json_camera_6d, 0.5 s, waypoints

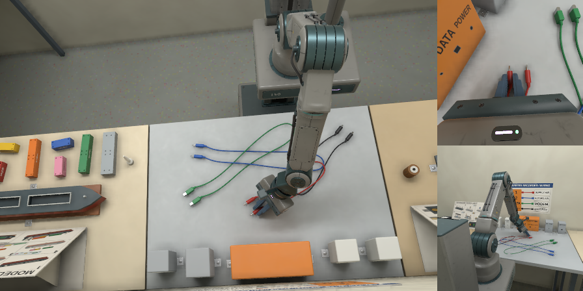R 128 203 1130, -41 58 70, -54 -78 33, 11. Base. Camera 1155, -10 -34 -94
{"arm": {"position": [0.128, 0.203, 1.130], "rotation": [-0.738, 0.242, -0.630, -0.535, -0.778, 0.329], "gripper": 0.011}, "base": [0.000, 0.000, 0.000]}

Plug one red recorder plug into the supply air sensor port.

{"arm": {"position": [0.129, 0.197, 1.114], "rotation": [-0.730, 0.253, -0.635, -0.550, -0.769, 0.326], "gripper": 0.000}, "base": [0.000, 0.000, 0.001]}
